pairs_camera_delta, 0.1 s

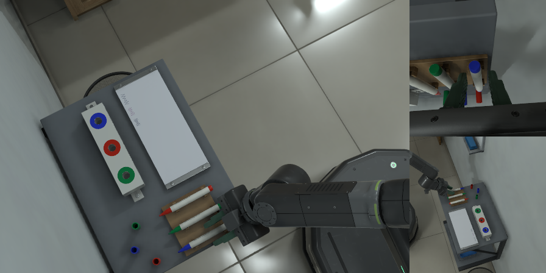R 22 206 1140, -60 48 64, 48 85 -20, 31. Base. Camera 1181, 0 -23 -97

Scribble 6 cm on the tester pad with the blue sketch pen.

position x=+0 y=+0 z=+0 rotation rx=+0.0 ry=-0.1 rz=+0.0 grip=-31
